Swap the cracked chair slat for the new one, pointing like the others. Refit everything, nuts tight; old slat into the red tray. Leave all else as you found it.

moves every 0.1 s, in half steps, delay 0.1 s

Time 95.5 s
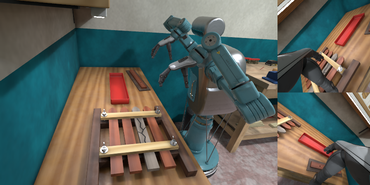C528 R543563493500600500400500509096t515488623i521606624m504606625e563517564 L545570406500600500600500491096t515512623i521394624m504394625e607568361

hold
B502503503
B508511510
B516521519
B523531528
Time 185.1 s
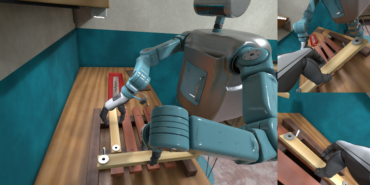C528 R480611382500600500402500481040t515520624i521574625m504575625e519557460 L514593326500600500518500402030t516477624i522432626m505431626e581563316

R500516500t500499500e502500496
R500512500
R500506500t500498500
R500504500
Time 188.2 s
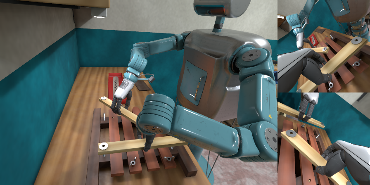C528 R489600392500600500442500419030t516524624i520569625m504569625e508553484 L511597343500600500518500402030t516477624i522432625m503432625e579568319

R522500525500440500500 L495506533
R521500527500440500500 L494508528
R523502527500440500500 L494512524
R525500528500440500500 L496516520
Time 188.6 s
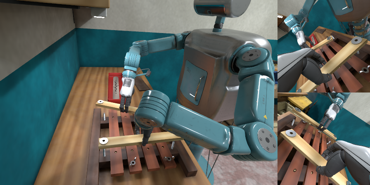C528 R494600398500600500483500402030t515524624i520569625m504569625e507552493 L510598349500600500519500402030t516477624i522432625m503432625e578570321

R526502526500448500500 L498518514
R520508524502462501500 L499518508
R513516514503476499500 L498518504
R506518507 L500518500
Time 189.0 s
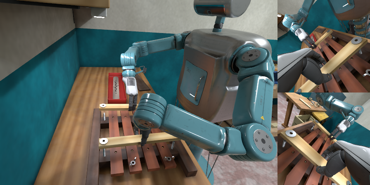C528 R499602403499600500516500401030t515524624i520569625m504569625e507554497 L509602352500600500519500402030t516477624i522432625m503432625e577572323

R504514502 L501512498
hold
R500502500
hold
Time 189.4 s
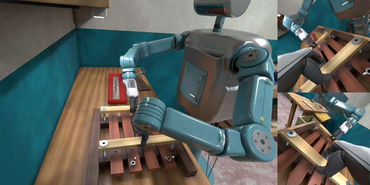C528 R499604404500600500519500402030t515524624i520569625m504569625e507555497 L509604352500600500518500402030t516477624i522432625m503432625e578573323

hold
hold
Lt501474492
hold
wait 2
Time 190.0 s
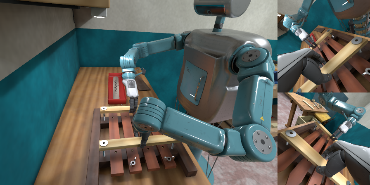C528 R499604404500600500519500402030t515524624i520569625m504569625e507555497 L509604352500600500518500402030t515477624i522432625m503431625e578573323

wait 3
L502500501499498502500
R503502499500498500500 L501502503
R503506499 L501506503
R500510500 L499512502
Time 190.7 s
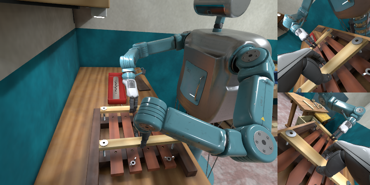C528 R500605403500600500519500402030t515524624i520569625m504569625e507556496 L509605352499600500519500402030t515477624i522432625m503431625e579573323

R500512500 L500512500
R500512500 L500510500
R500510500 L500510500
R500508500 L500510500
